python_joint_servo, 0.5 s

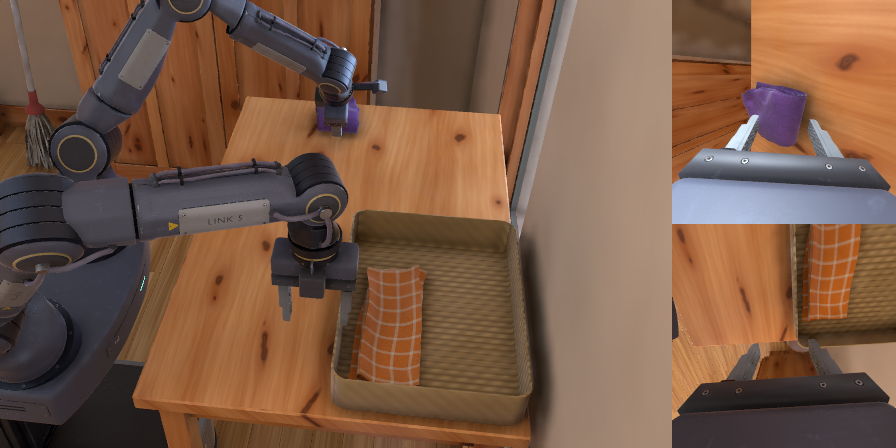R joints -2 34 20 69 -30 86 -68, 539 -167 961, 0 0 -100, 100 2 0, 70. L joints 8 33 -14 84 -55 59 13, 496 505 847, -3 57 -82, 3 -82 -57, 71. Torso joints 392. Base. Camera 636 -846 1742, -8 74 -67, 99 11 1
right.servo_j([-0.037, 0.599, 0.343, 1.207, -0.524, 1.499, -1.181])
right.gripper.move(0.070)
left.servo_j([0.135, 0.581, -0.243, 1.470, -0.961, 1.022, 0.227])
left.gripper.move(0.071)
torso.move(0.392)
base.move(0.000, 0.000, 0.000)

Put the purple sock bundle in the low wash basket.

left.servo_j([0.147, 0.600, -0.250, 1.479, -0.971, 0.987, 0.245])
left.gripper.move(0.042)
